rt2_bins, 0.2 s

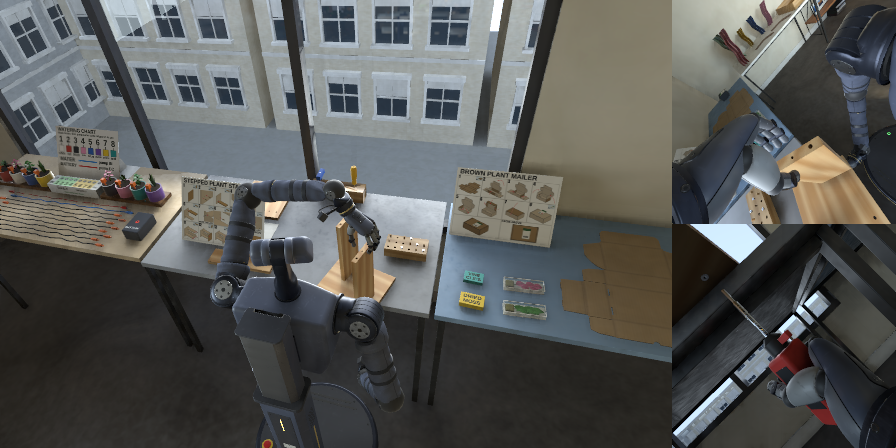R 369 -121 625, 69 72 7, 68 -68 27, 0, tips 24 33 125, 21 47 113, 6 33 95, -8 32 95, -26 44 104. L 334 -151 1139, 0 0 -100, 27 96 0, 46, tips 16 -16 124, 21 -77 125, 4 -77 126, -13 -78 122, -28 -79 109. Base. Camera -691 -458 2225, 69 26 -67, 29 -95 -8

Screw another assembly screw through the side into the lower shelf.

0 128 128 128 128 128 128 255 128 128 128 128 128 128 128 128 128 128 128 128 128 128 128 128 128 130 128 128 128 133 128 128 128 128 128 128 128 128 128 128 128 128 128 128 128 128 128 128
